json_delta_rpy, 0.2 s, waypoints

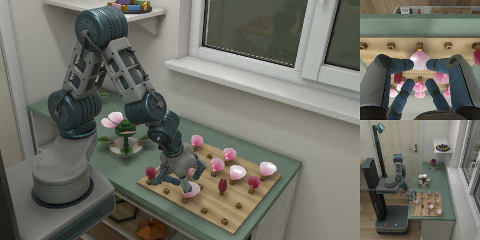R 369 -183 103, 46 0 -89, 63 71 32, 40, tips 0 -29 157, 29 0 157, 0 29 158, -29 0 157. Base. Camera -369 -664 771, 73 51 -47, 59 -81 4

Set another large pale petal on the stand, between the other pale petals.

{"arm": {"position": {"x": 0.0, "y": 0.0, "z": -1.1}, "rotation": {"roll": -0.3, "pitch": 0.0, "yaw": -0.1}, "thumb": {"thumb_x": 0.0, "thumb_y": -0.9, "thumb_z": 0.7}, "index": {"index_x": 0.8, "index_y": 0.0, "index_z": 0.2}, "middle": {"middle_x": 0.0, "middle_y": -0.2, "middle_z": 0.2}, "ring": {"ring_x": -0.8, "ring_y": 0.0, "ring_z": 0.2}}, "base": {"forward": 0.1, "left": 0.0, "turn_left": 0.0}}
